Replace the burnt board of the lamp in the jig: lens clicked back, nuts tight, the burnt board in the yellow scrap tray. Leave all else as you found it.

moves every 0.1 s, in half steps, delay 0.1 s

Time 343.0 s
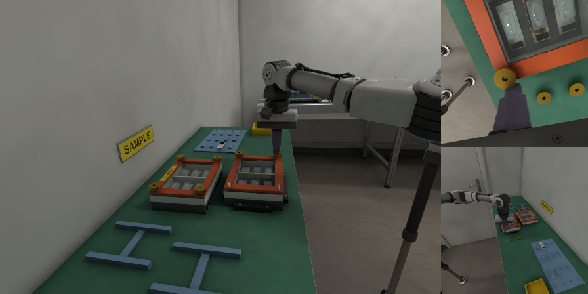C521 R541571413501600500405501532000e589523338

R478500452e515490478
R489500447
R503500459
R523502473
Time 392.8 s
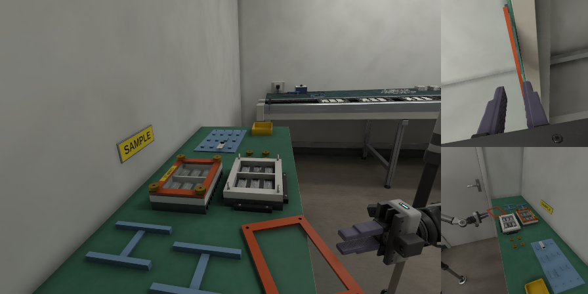C521 R551578331401501484500600503022e681529312

R468442565577486486500e461472481
R460462584596478482500e433494482
R457478592606470480500e414518487
R456488598606466474500
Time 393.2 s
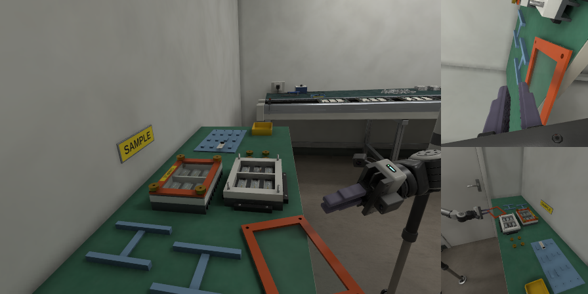C521 R546565342404519480506587549013e675523308

R455490601598468465500
R458490598581478453500
R466490593560490448500e367466501
R469488587541500444500e368440505
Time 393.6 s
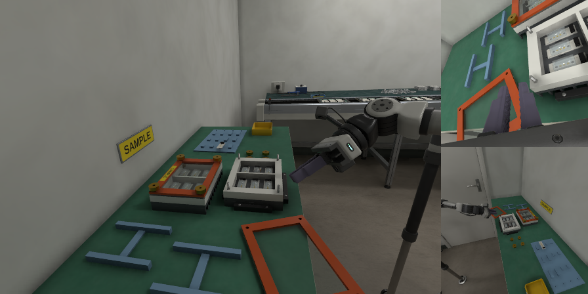C521 R537562362417554485505533594013e651528308

R470488582529508442500
R468498579518512439500
R468514579512512440500
R471538560506508455500
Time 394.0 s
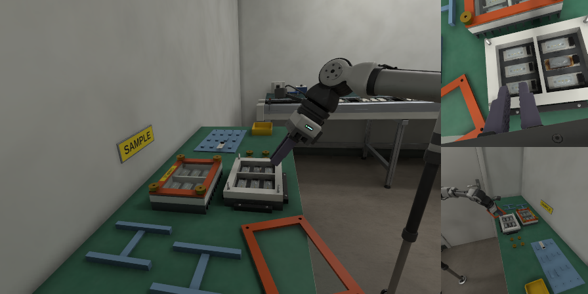C521 R530561379446584503517507598013e623516311

R480560533503504473500e442508534
R491554511
R496526502
hold
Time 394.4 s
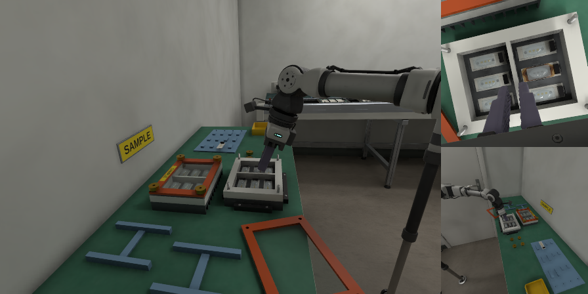C521 R526570387467594507521500598013e608516318

hold
R498506502
R495516507500502500500
R495520507
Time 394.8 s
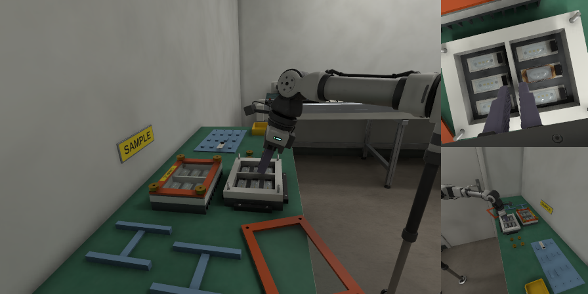C521 R525572388467594507522500598013e608516319

R498518502
hold
R500504498
R500502500
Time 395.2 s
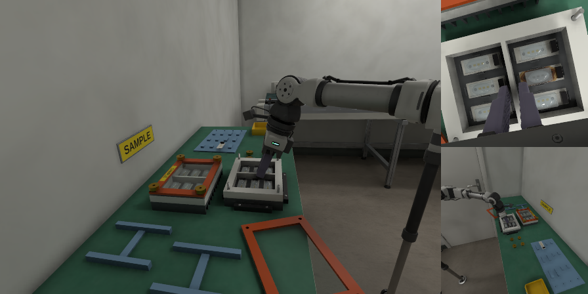C521 R525575388467594508522500597013e608518319

R500502500500500500487
hold
hold
hold
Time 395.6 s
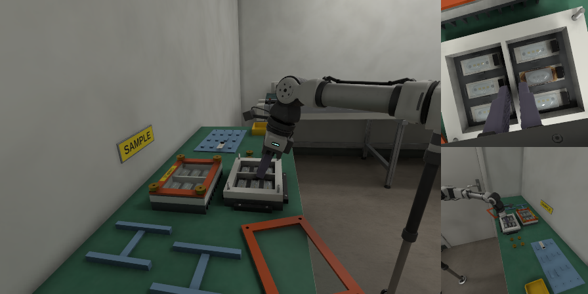C521 R525575388467594508522500597013e608518319

hold
hold
R500496500
R500488500
R500476500
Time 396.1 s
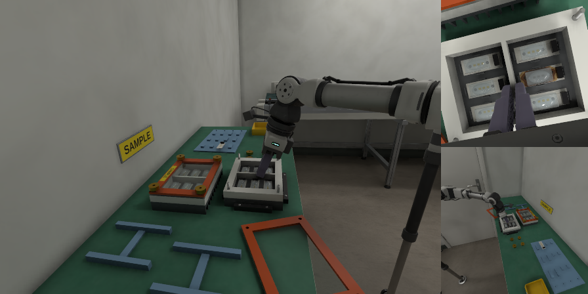C521 R525575388467594508522500597005e608518319

R500464502
R500456502
R500454500e498474496
R502464500e499476496
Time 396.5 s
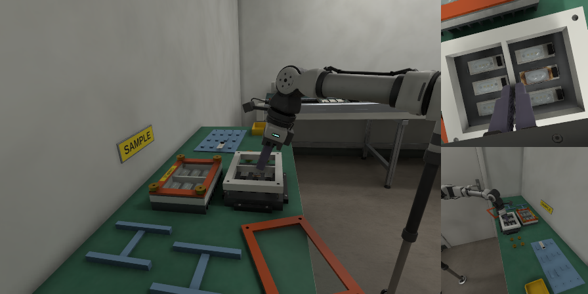C521 R525569388467594508522500598005e607516319

hold
R500496500
hold
hold
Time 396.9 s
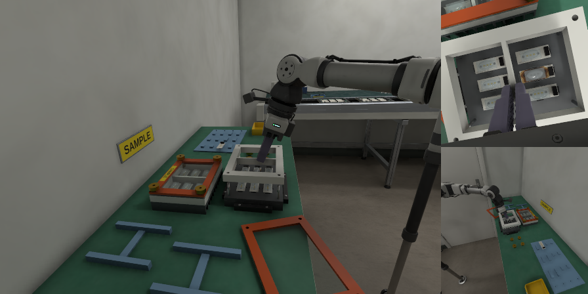C521 R525564388467594508522500597005e607513319

R499490480500498500500
R500482456500494500500
R505484427500488500500
R508494408500484500500e554496469
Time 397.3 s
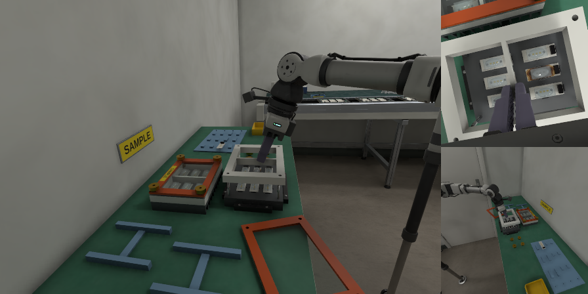C521 R525562384467594507521500598005e609512317

R511500396500482500500e560494468
R510500392500480500500e563496470
R510500392500480500500e555498477
R510498392500480500500e556498479
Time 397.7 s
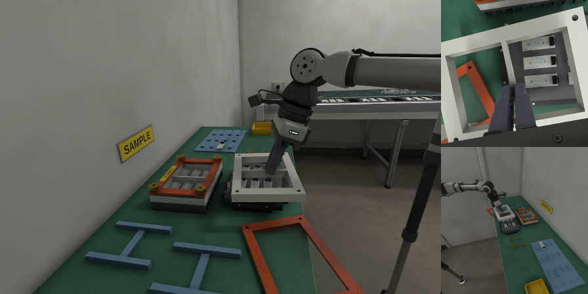C521 R527562364466594503508500600005e621511311

R510500392498480500500e554500481
R510500392498480500500e547504486
R511506396500480500500e543502488
R510516402500480500500e537506491
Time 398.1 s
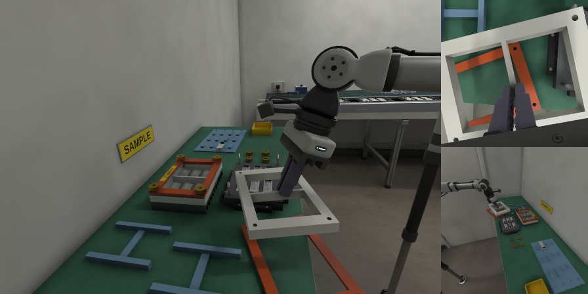C521 R529562341466594498494500600005e632512307

R507546432e526520497
R504574465500494500500e514536502
R501574490e505536505
R500558498e503530506
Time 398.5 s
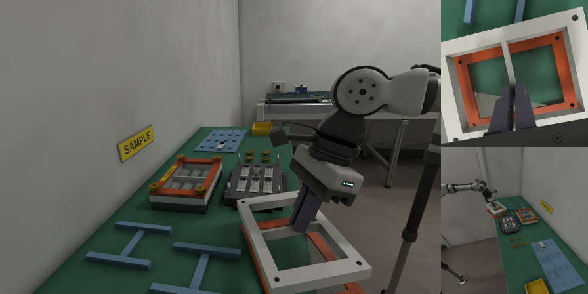C521 R530571327466594495485500599005e637516307

R500534500e501518504
R500518500
R500506500
hold
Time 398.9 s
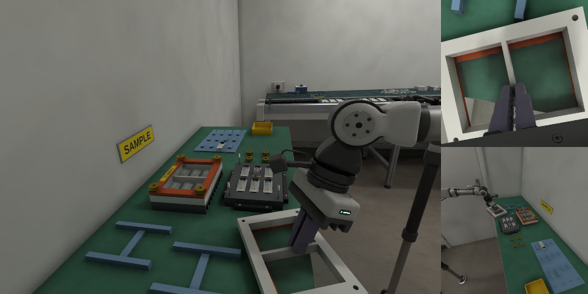C521 R530580326466594495484500599005e638520307

hold
R500502500500500500510
R500502500500500500508
hold
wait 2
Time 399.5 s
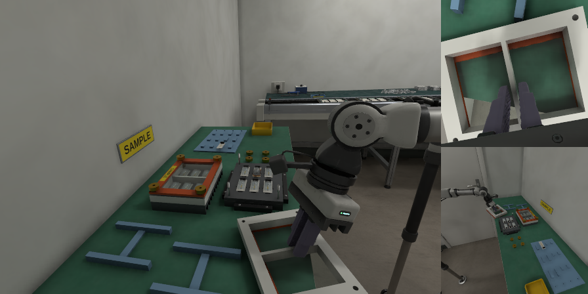C521 R530580326466594495484500599013e638520308

hold
R500480502498510498500
R500446502493526495500
R498418514489548489508e481432492
R495404539484568486500
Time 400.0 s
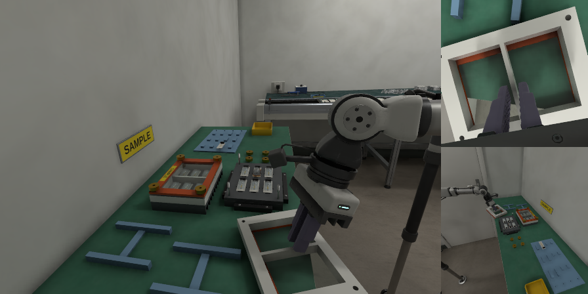C521 R530575326467594495492502600013e637517307

R491422572484578484500
R491458604484576484500
R488488623486572486500e425474526
R488500629488570487500e418474533
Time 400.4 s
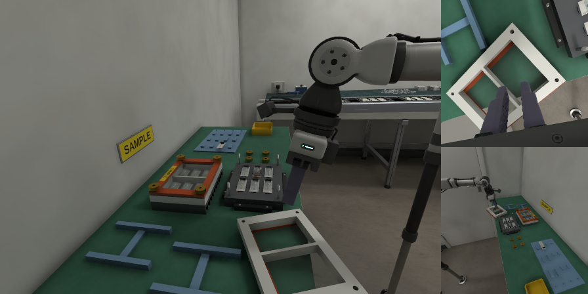C521 R529560340476597499543512590021e627505308

R488502629490568487500e414478539
R489502631490568487500e413490545
R486498629492570487500e410490552
R488500629493570489500e415490559
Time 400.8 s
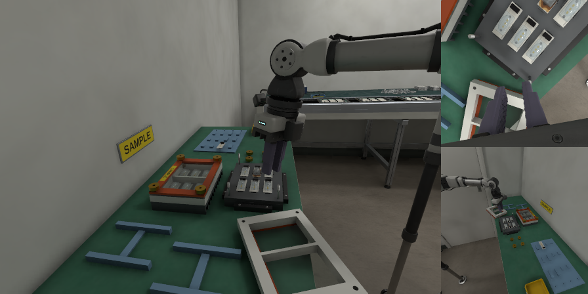C521 R527560366485599500581512557021e610500316

R490510622494572489500e418498565
R489528614494576487500e420508571
R491548586496570486500
R496562545497558490500
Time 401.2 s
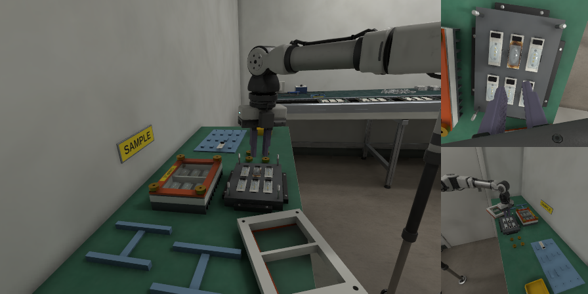C521 R524563392495600501600505507021e593500329

R500554512497538494500
R500528500500518498500
hold
hold
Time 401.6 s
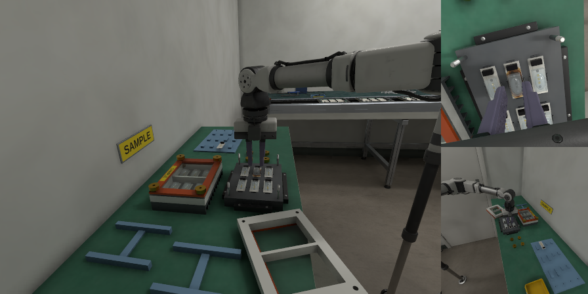C521 R524573398500600500597500477021e587505335

hold
R502514498
R504528498500498502500
R504530498
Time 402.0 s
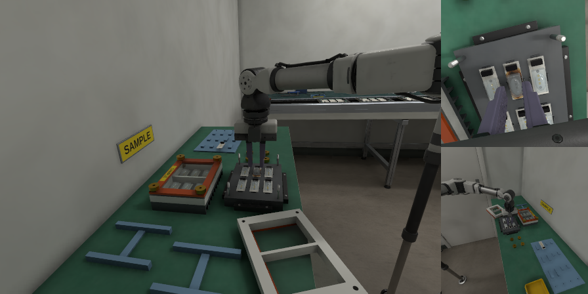C521 R524575397500600500597500478021e588506334

R502520500e500502500
R500510500e500498500
hold
R500502500
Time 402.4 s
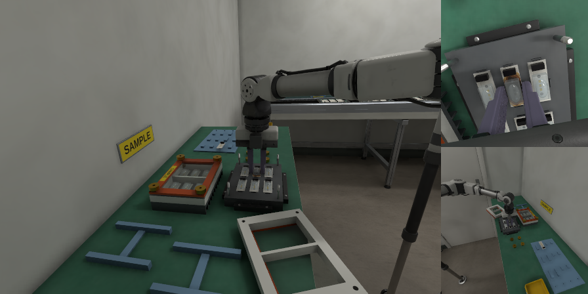C521 R524578397499600500598501478021e588507334

hold
R500500500500500500479
hold
hold
hold
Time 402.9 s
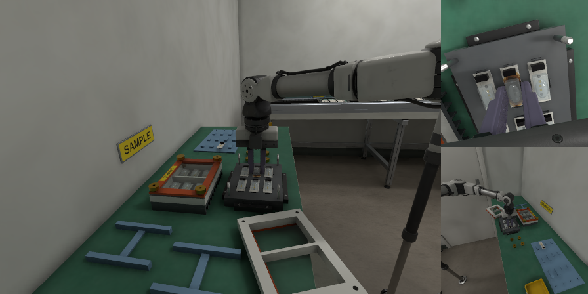C521 R524578397499600500598501478017e588507334

R500500500496500501500
R500500500492500501500
R500498500488500502500
R500498500484500504500
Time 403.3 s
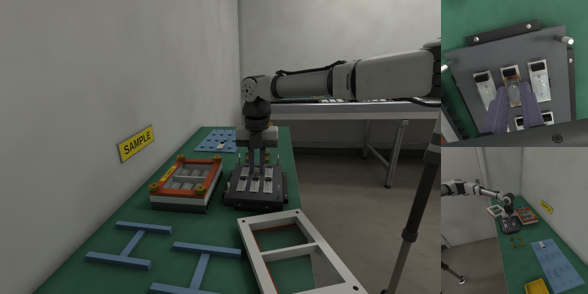C521 R524578397499600498598500478017e588507335

R500496500486498504500
R500490500496500501500
R500490500508500497500
R500486498516500496500
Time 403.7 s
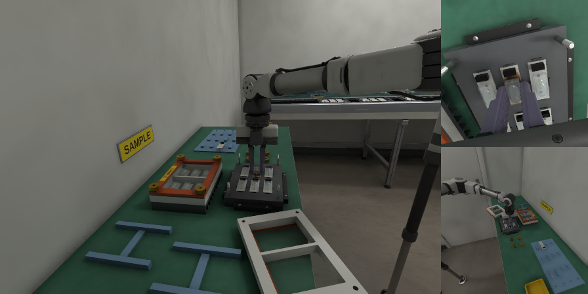C521 R524577398498600491598500478017e586505337

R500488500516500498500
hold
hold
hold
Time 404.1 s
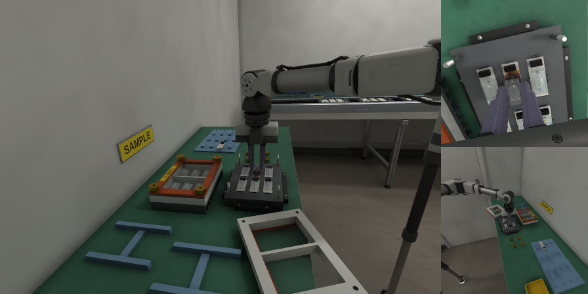C521 R524575397499600500598501478017e588506334

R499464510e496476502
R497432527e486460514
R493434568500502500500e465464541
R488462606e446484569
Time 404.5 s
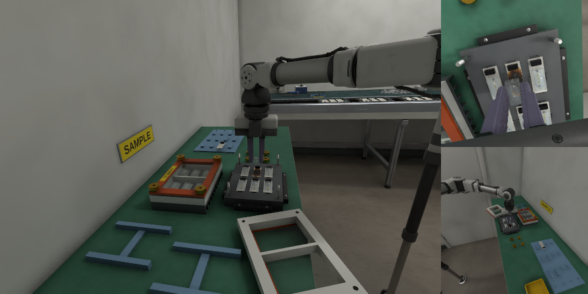C521 R524568400499600500598501478017e587502335

R483484631500502500500e437496593
R483494637500502500500e441500602
R483498637e445502608
R483498637500502502500e454500613
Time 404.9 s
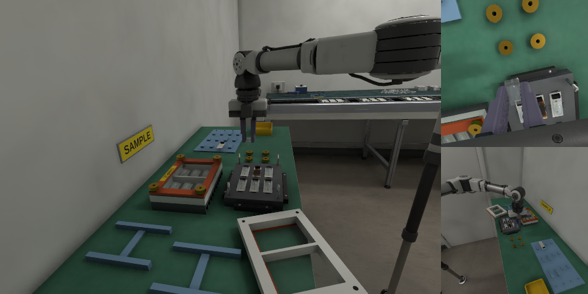C521 R521563424500600500597500477017e576500352

R483500637e461502618
R483500637502502502500e468502625
R481498638502502502500e478500630
R483500635e489502633
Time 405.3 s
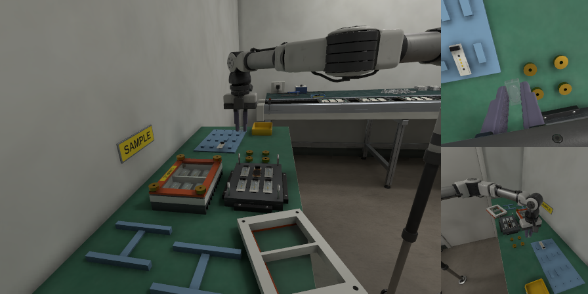C521 R517563452500600500597500476017e567500377

R486522625500502502500e497516633
R487550604e507530618
R490570564502502500500e510536575
R493572525502502502500
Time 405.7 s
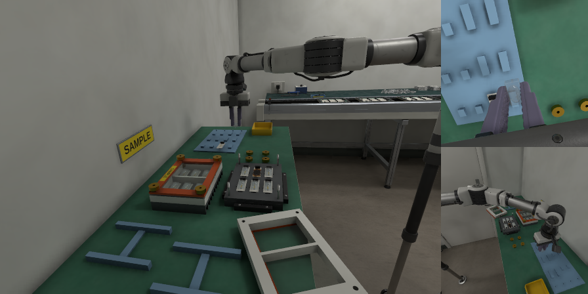C521 R515568478500600499597500474017e566503404

R496550501
R498518498
hold
hold
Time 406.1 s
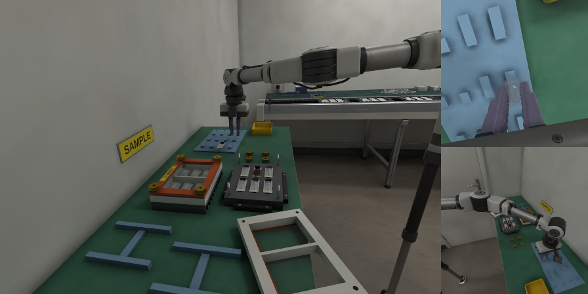C521 R514578481499600500596501474017e567508408

R498502500500458498500
R498502500500414498500
R500504502500394498500e501498508
R500504502500392500500
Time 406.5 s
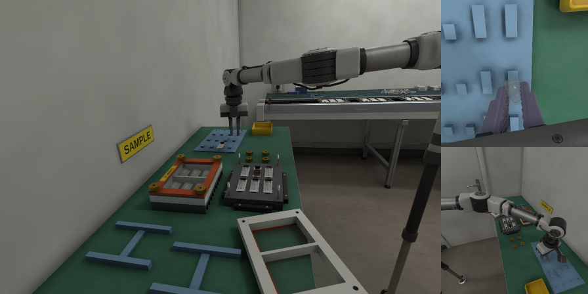C521 R514578481500600500600500502017e567509409

R498504502500390500500
R498504500500390500500
R498504502500390500500e502502504
R498504502500398500500
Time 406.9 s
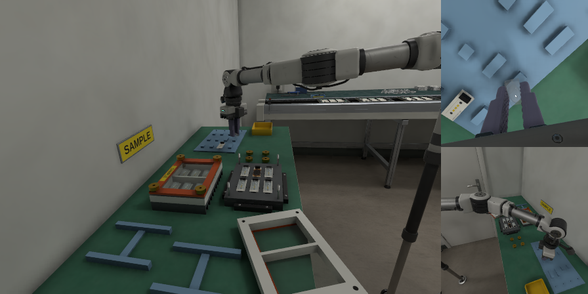C521 R513579482500600499569500572017e567510410

R500502502500434500500
hold
hold
hold
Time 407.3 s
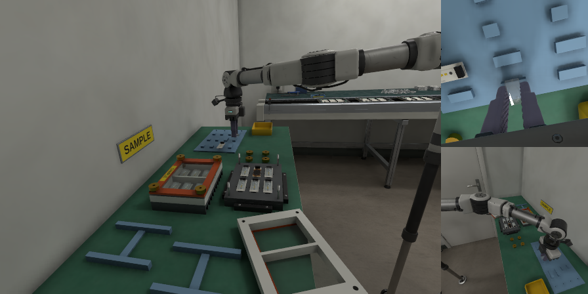C521 R513580482500600499527501596017e568510411

R498504500502500502500
R498510500
R498512500
R498512500
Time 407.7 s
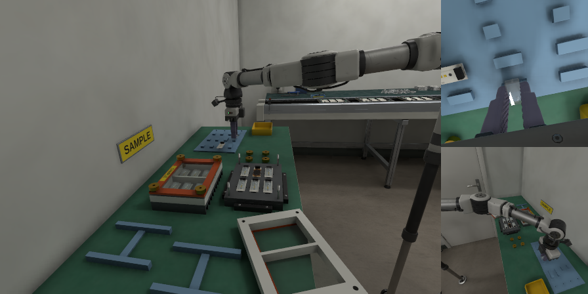C521 R513581482500600500527500596017e568511410

R500510500
hold
R500502500
hold
hold
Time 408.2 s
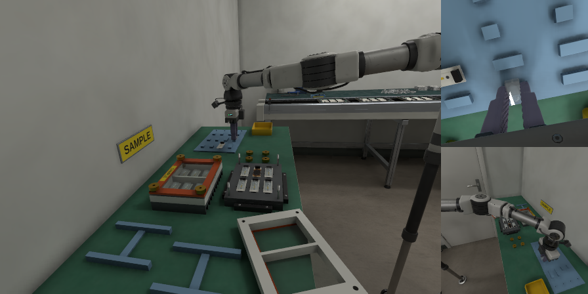C521 R513582482500600500527500596017e568512411

R500502500500500500510
hold
hold
hold
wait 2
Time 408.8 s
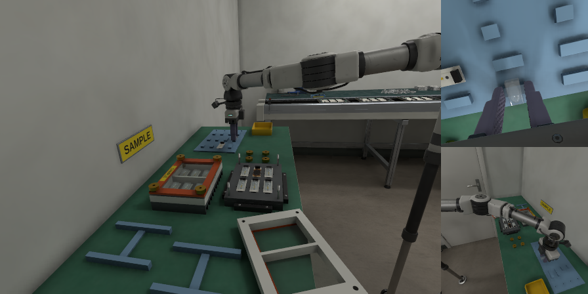C521 R513583482500600500527500596027e568512411

R500480500500508500500
R502444500500522500500e493466495
R504416481500540500494e491454465
R509410446500556500500e488452425
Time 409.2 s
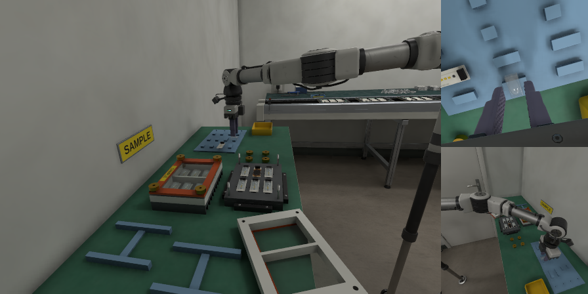C521 R513575482500600500537500593027e567509410

R514432407500562500500e488466391
R517464383498560500500
R521490368498556498500
R523500364498554498500e517496367
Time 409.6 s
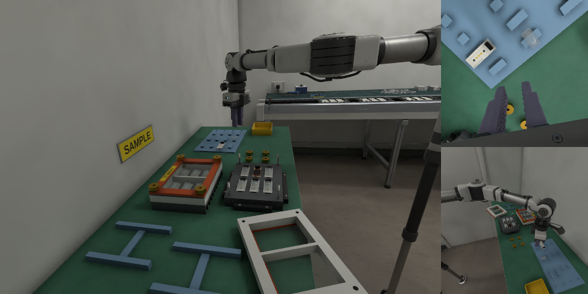C521 R516563462499600500572501569021e566502390

R523500362500554498500e527490367
R523498362500554498500e536492376
R521498362500554498500e542498386
R521498364498554498500e550496389
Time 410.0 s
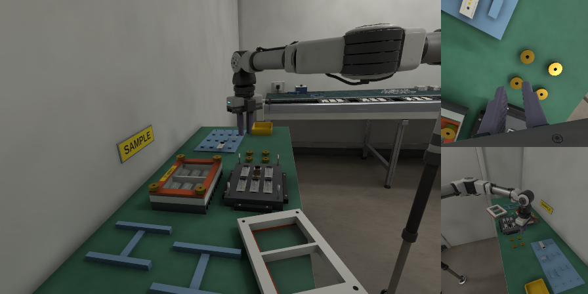C521 R521563434499600501593500536021e571501363

R521508368498556498500e555500398
R520520374500560500500e557506410
R516540403500556500500
R509562446498546498500
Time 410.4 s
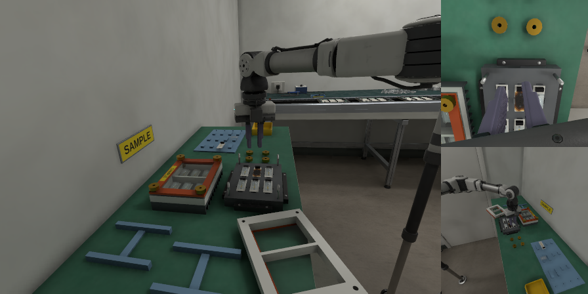C521 R525565408499600501600501496021e582501341

R504558483498530498500
R499532496500514500500
hold
hold
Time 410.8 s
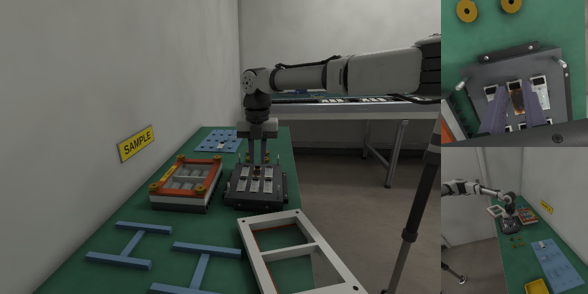C521 R526574404500600501597500478021e586506337

hold
hold
R500510500498500498500
R500518500
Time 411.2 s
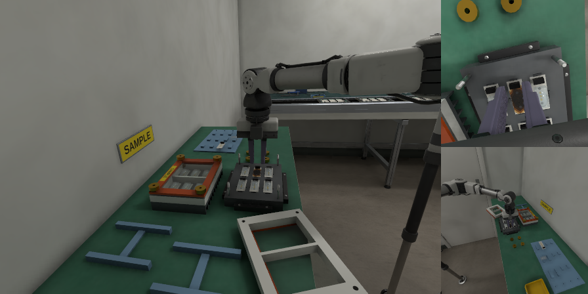C521 R526574404500600501598500478021e586506336

R500522502
R500516500
R500508500
hold
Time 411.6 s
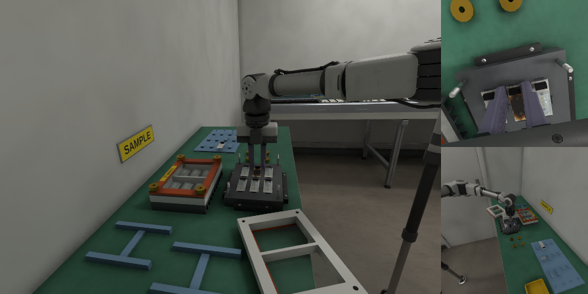C521 R526578404500600500597499478021e586508337

hold
R500500500500500500479
hold
hold
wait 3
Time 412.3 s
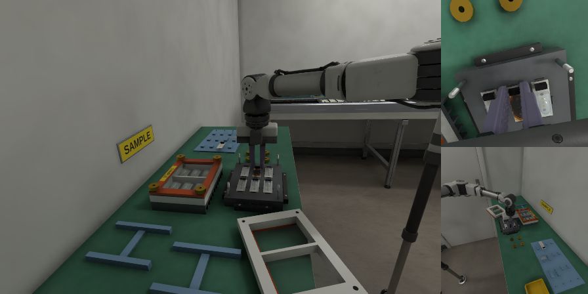C521 R526578404500600500597500478015e586508337

R500498500
R500494500
R500484500
R500476500e498482500
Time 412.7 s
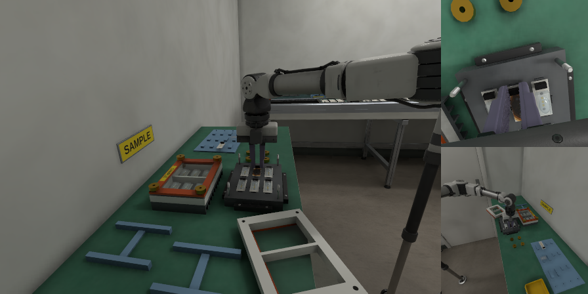C521 R526577404500600500597500478014e586508337

R500478500
R500488500
hold
hold
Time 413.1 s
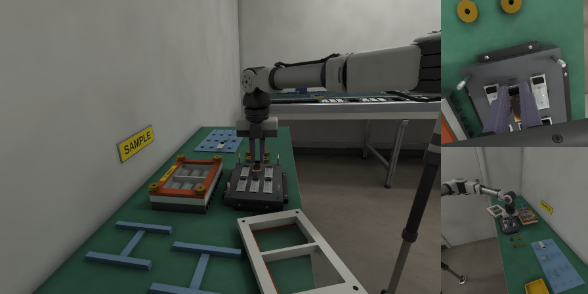C521 R526573404500600500597500478014e586506337

R503462508500502500500
R505430522500506500500
R514430561500510500500e477464527
R523458602500510500500e461474555
